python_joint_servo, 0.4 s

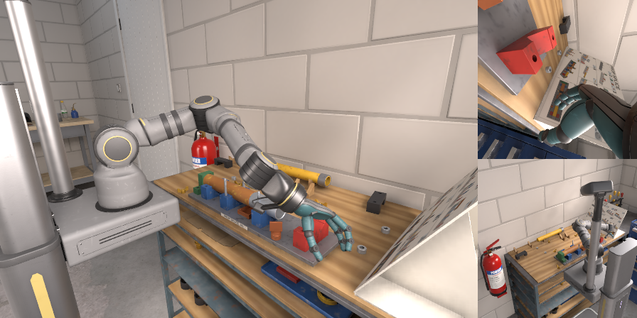R joints 11 74 -75 105 -48 -52 46, 291 -501 85, -18 -58 -80, 95 -31 1, 53, tips 13 6 105, 18 72 105, 3 72 105. Torso joints 575. Base. Camera -130 -712 411, 63 72 -28, 75 -66 -4
arm.servo_j([0.193, 1.287, -1.306, 1.833, -0.836, -0.902, 0.800])
arm.gripper.move(0.053)
arm.move_thumb(0.013, 0.006, 0.105)
arm.move_index(0.018, 0.072, 0.105)
arm.move_middle(0.003, 0.072, 0.105)
torso.move(0.575)
base.move(0.000, 0.000, 0.000)

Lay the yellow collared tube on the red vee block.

arm.servo_j([0.269, 1.413, -1.233, 1.719, -0.695, -0.817, 0.742])
arm.gripper.move(0.054)
arm.move_thumb(0.013, 0.007, 0.105)
